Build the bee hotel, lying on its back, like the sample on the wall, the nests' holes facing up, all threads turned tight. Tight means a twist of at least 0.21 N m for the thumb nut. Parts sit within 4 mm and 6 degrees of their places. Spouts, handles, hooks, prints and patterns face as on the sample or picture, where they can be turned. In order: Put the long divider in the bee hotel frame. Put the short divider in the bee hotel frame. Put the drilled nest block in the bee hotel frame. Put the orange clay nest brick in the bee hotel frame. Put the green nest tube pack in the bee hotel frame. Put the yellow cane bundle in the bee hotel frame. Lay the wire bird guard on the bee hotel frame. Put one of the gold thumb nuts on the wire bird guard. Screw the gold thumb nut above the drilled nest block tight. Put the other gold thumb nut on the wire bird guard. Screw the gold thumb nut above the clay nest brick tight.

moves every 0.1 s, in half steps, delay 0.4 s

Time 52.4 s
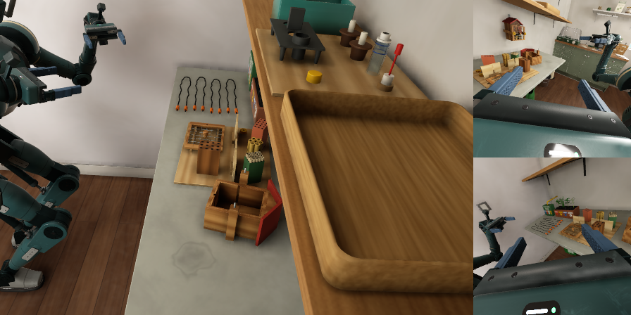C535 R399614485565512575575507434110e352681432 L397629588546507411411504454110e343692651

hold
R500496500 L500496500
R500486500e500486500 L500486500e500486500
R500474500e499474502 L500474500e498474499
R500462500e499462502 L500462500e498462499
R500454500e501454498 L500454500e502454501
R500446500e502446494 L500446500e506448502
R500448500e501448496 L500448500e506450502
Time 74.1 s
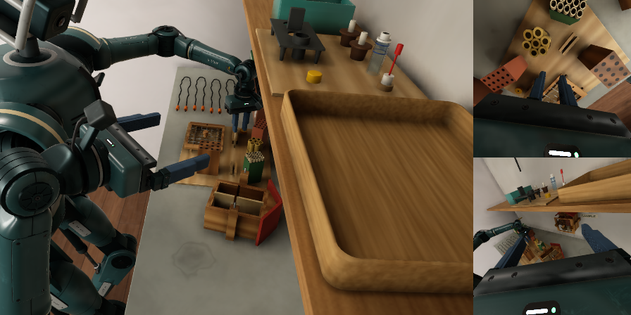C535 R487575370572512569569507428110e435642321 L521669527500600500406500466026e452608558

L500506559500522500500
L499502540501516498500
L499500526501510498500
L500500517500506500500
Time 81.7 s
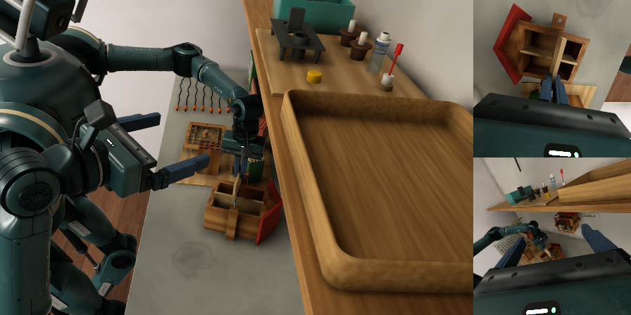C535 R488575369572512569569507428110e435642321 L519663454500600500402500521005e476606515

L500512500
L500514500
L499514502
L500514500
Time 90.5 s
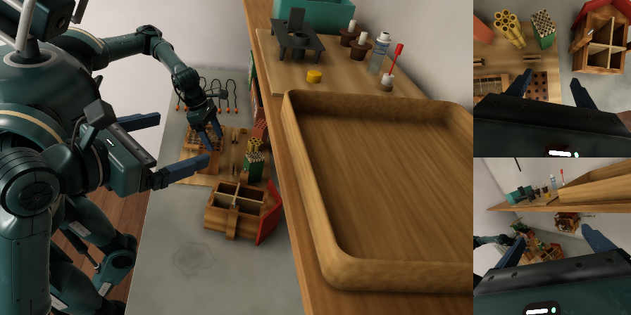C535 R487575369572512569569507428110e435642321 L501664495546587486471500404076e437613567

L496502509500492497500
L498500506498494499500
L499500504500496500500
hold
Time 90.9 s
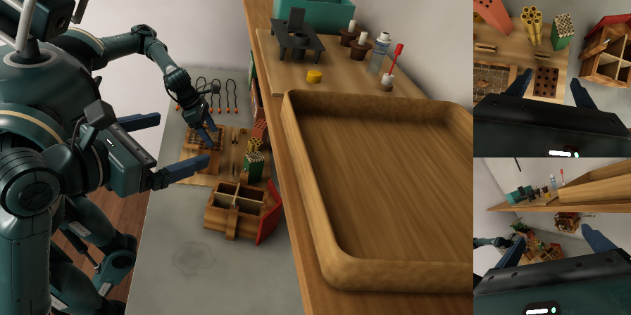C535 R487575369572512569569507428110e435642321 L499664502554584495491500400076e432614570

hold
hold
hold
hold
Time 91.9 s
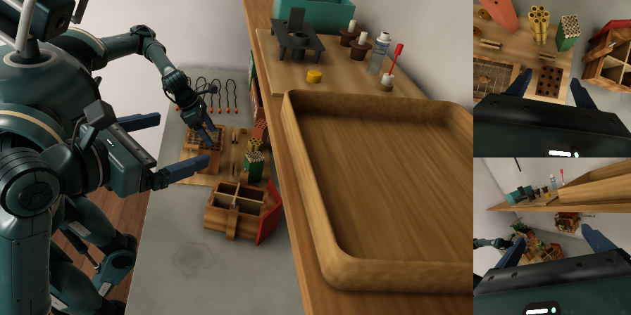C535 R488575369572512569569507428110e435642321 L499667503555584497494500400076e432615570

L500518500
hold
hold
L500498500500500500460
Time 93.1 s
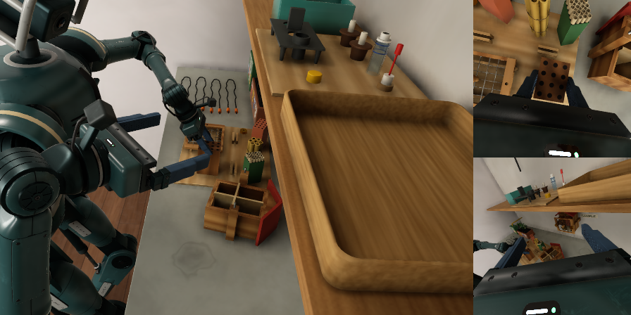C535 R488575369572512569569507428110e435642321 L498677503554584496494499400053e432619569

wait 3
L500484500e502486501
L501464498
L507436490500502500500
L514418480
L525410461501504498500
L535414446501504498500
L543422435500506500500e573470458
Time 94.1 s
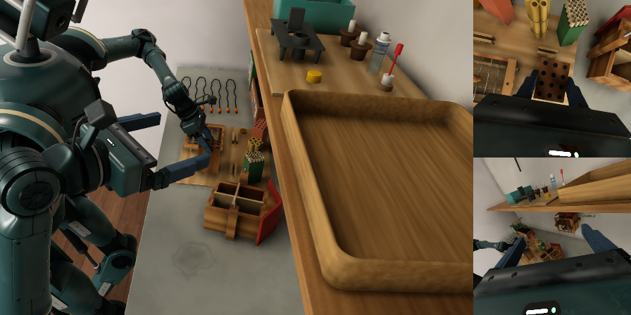C535 R488575370572512569569507428110e435642321 L498673503554584496494499400053e432617569

L548430428498506499500e574468447
L550436425500506497500e574470440
L552444419500508497500
L554456416500508500500
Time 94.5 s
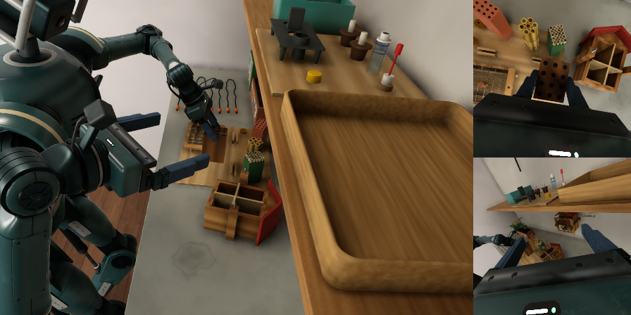C535 R488575370572512569569507427110e435642321 L503656495554584495491500400053e441612565

L558462414500508500500
L559480412501508498500
L558498414500508497500
L547528430500506497500
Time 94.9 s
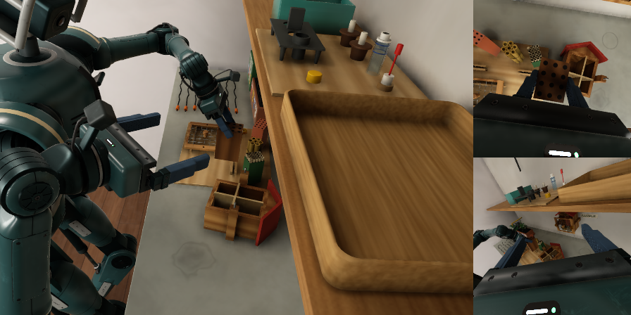C535 R487575370572512569569507427110e435642321 L514643479554584493486500401053e457606553

L533552452500504497500
L516556477
L505550493
L500536503500500500500
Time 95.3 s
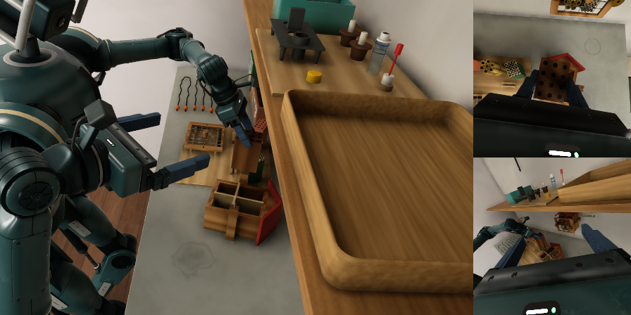C535 R488575369572512569568507427110e435642321 L526638461553584490481500402053e469603535

L500524503
L500516503
L499510502
hold
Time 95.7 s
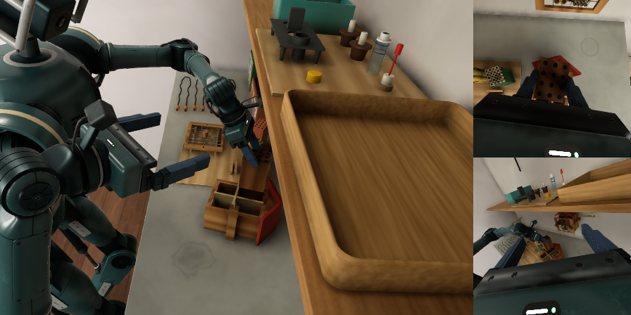C535 R488575370572512569569507427110e435642321 L531650454554584489479500402053e472609529

hold
hold
hold
hold
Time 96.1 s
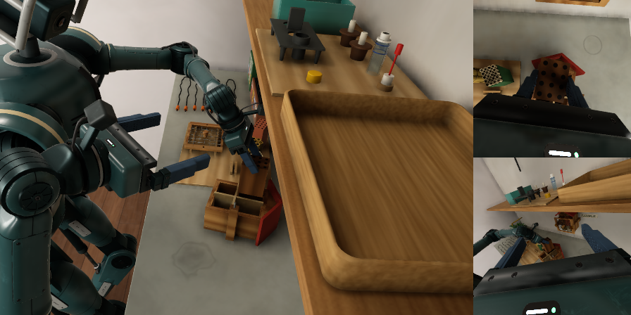C535 R488575369572512569569507428110e435642321 L531653454554584489479500402053e472611529

L500500500
L500504500
L502508501
L503508500
L500508500
L498510499
L498510499
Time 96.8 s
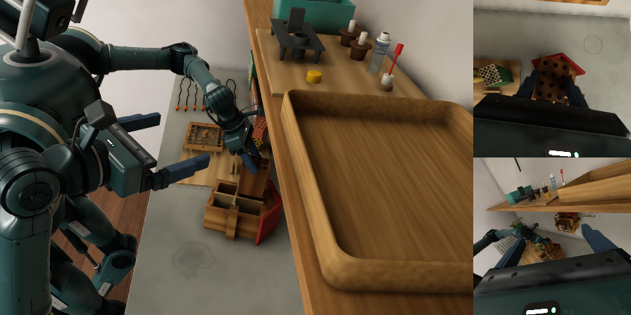C535 R488575369572512569569507428110e435642321 L531654454554584489479500402053e472611529

L497508498499500502500
L497508498e500498500
L498508499e500498500
L500508500e500500500
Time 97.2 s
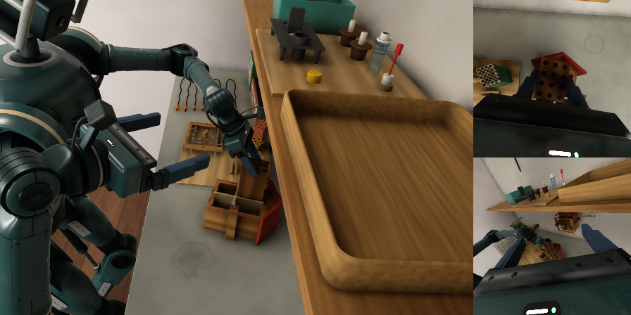C535 R488575369572512569569507428110e435642321 L531656454554584489479500402053e472612529

L499508502
L500506500
hold
hold
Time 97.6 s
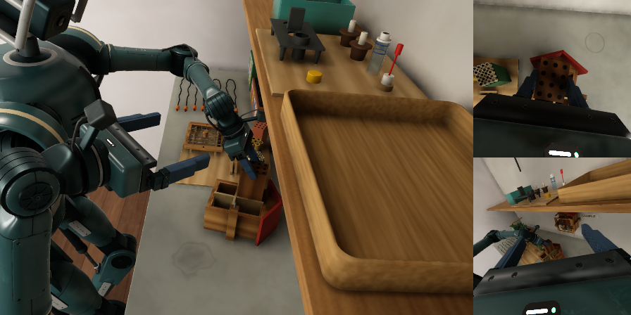C535 R488575369572512569569507428110e435642321 L531658454553584488479500402053e472612529

hold
L499510502
L499522502
L500534500
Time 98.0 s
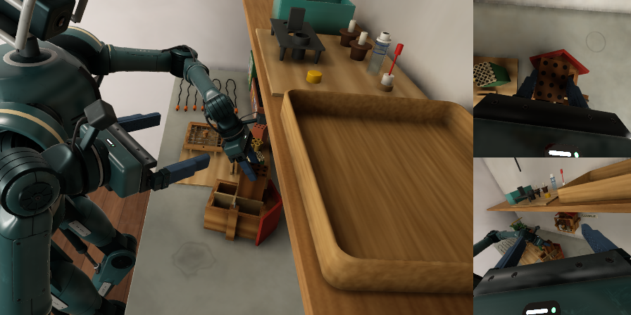C535 R488575369572512569569507428110e435642321 L531659454553584488479500402053e472613529

L500540500
L500544500
L502542501
L500538500
L500534500
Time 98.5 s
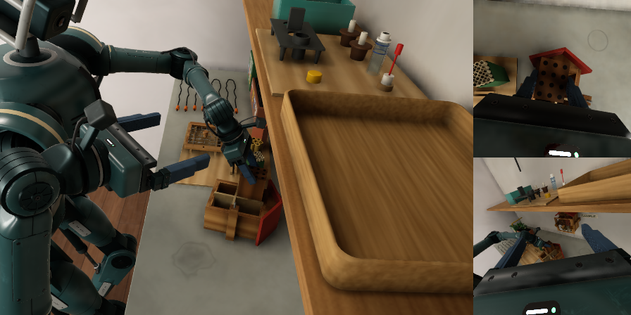C535 R488575370572512569569507428110e435642321 L531663454553584488479500402053e471615529

L500526500
L500518500
hold
hold
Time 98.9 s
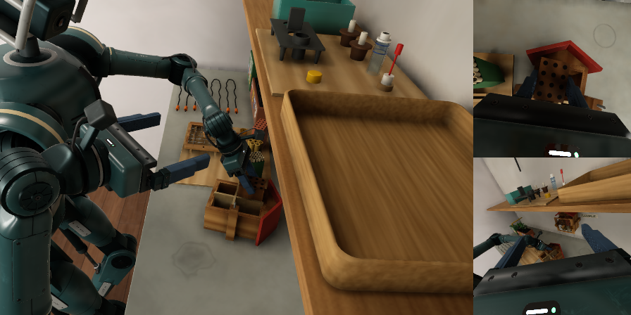C535 R488575369572512569569507427110e435642321 L531673454553584488479500402053e471620529

hold
L500502500500500500510
L500502500500500500507
L500502503
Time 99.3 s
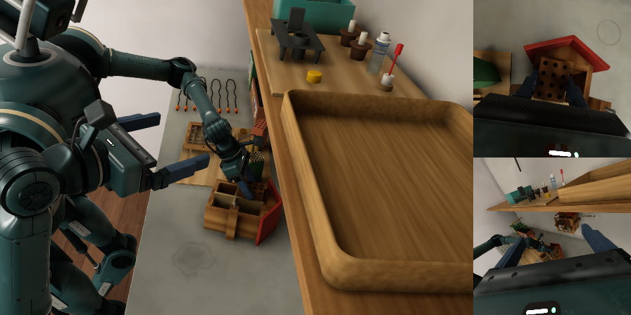C535 R487575370572512569569507427110e435642321 L531677454553584488479499402053e470622528

hold
hold
L499482502
L500464503
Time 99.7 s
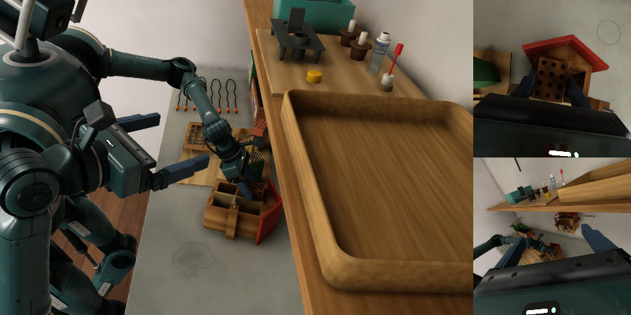C535 R487575369572512569569507427110e435642321 L531677454553584488479499402060e470622528

L501442506
L501438516501502498500
L507448549501504496500e483466549
L513470582497506493535
L517488605497508493500
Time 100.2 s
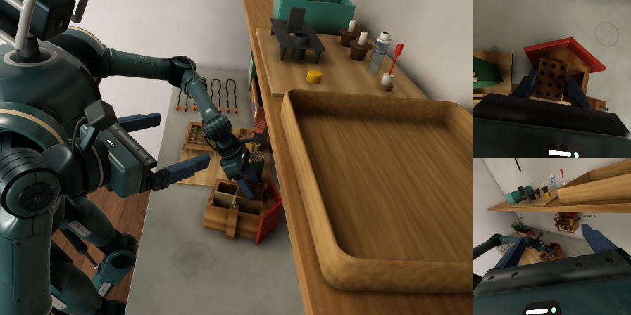C535 R488575370572512569569507428110e435642321 L531673454553584488479500402060e471621529

L516498609499508492500
L516502609497508490500
L518502610497508490500
L517502612499508492500e436494563
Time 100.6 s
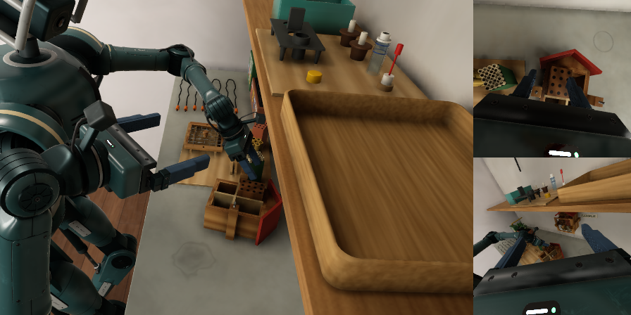C535 R487575369572512569569507428110e435642321 L533663467556582486476500403069e464615542

L517502612499508492500e442492552
L518502610497508490500e445494544
L516502609497508490500
L515502611497508490500
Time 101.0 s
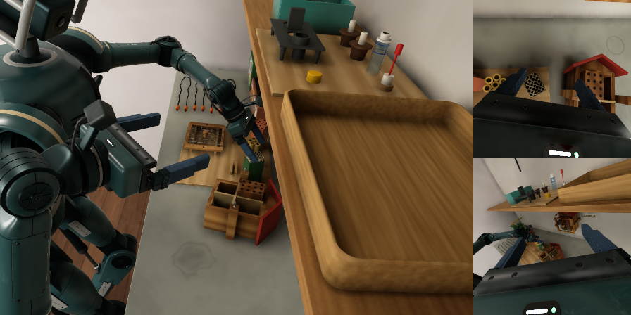C535 R487575369572512569569507428110e435642321 L536663487560578481470500404095e454616554

L516502609497508490500
L516502606499508492500
L514502598499508492500
L511502578497506493500
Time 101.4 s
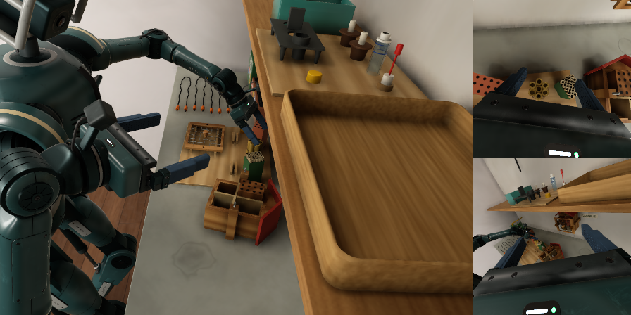C535 R488575369572512569569507428110e435642321 L540663514564573475464500407095e440614566

L509502557498504496500
L506500536500504497500
L504500522
L502500514
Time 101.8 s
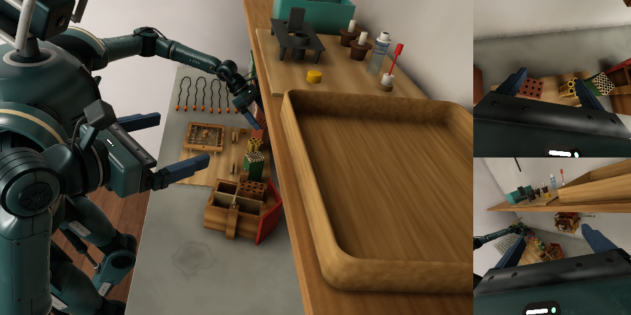C535 R488575369572512569569507428110e435642321 L543664533566569471459500409095e435615568

L501500508
hold
hold
hold
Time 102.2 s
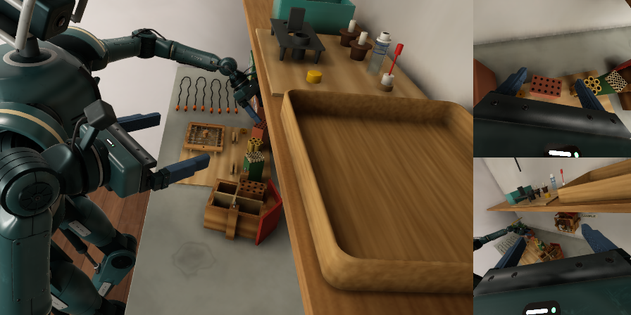C535 R488575369572512569569507428110e435642321 L545664543567567468457500410095e434617569

hold
L500500500
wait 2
L500514500
L500530500
L501544498499502502500
L501548498
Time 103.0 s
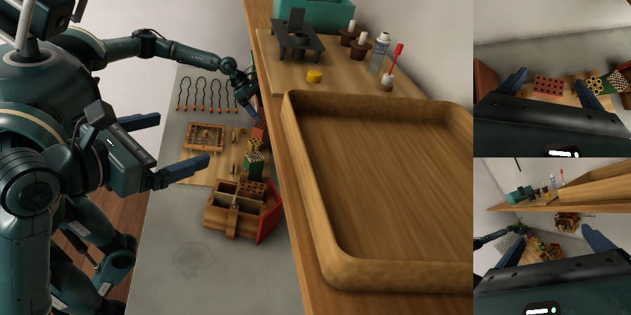C535 R488575369572512569569507427110e435642321 L545664544567567468457500410095e434617568

L500544500
L500534500
L500518500
hold
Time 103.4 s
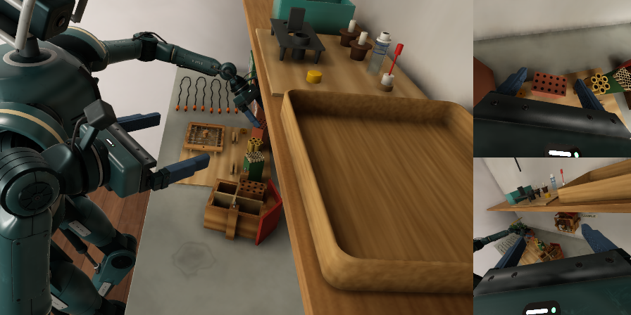C535 R488575369572512569569507427110e435642321 L545670544567567467456499410095e435619568

hold
L500498500500500500460
L500500500500500500460
L500500500500500500460
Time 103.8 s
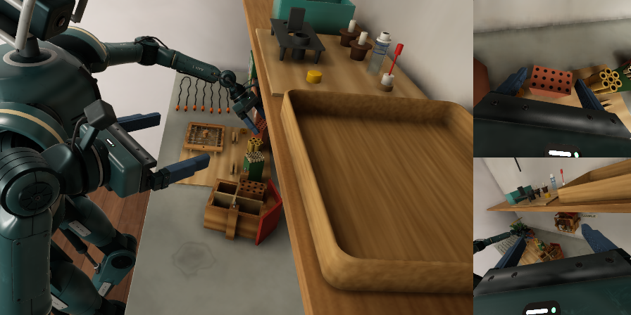C535 R488575369572512569569507427110e435642321 L545676543567567467456499410095e435623567

L500500500500500500460
L500500500500500500460
L500500500500500500490
L500500500500500500490
L500500500500500500490
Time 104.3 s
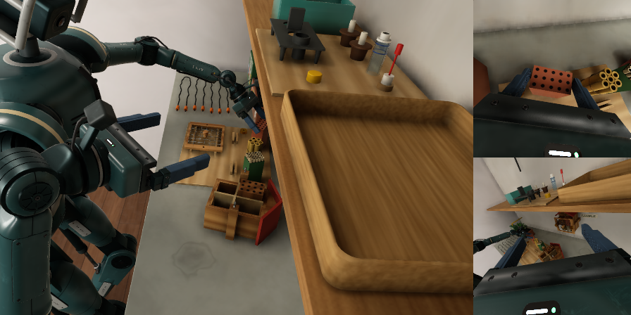C535 R488575369572512569569507428110e435642321 L545676544567567467456499410073e435623567

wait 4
L500484500
L500464500
L502436501
L498418499e492462511
L498410496
L498412489501504498500
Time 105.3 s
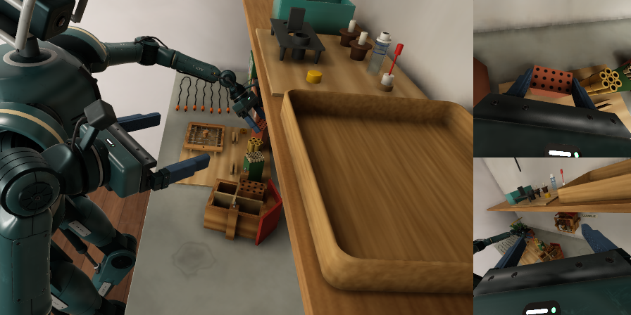C535 R488575370572512569569507427110e435642321 L545676543566568467456499410073e435622567

L494422459501514498500
L491432430498524499500
L487450408498532499500
L485466399500536497500
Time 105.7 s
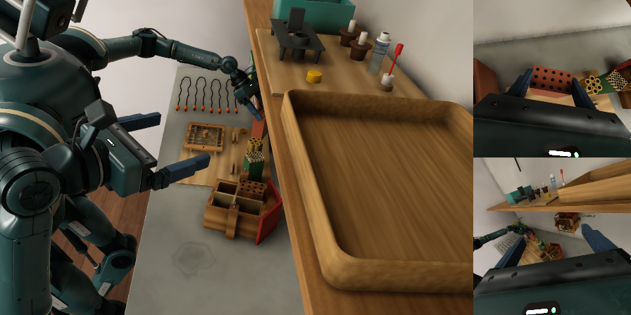C535 R488575370572512569569507428110e435642321 L545661543566567467456499410073e434615569

L483478395500538500500
L483480395500538500500
L483480395500536500500
L482480397500536497500
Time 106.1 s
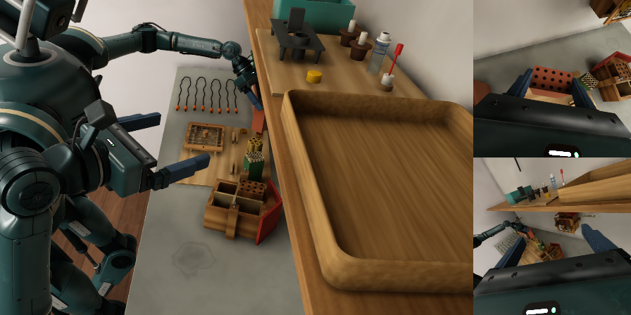C535 R488575370572512569569507427110e435642321 L543647531560567457443500418073e436612568

L481484399500536497500e542496471
L481486399500538500500e543494467
L481488399500538500500
L481490399500536500500
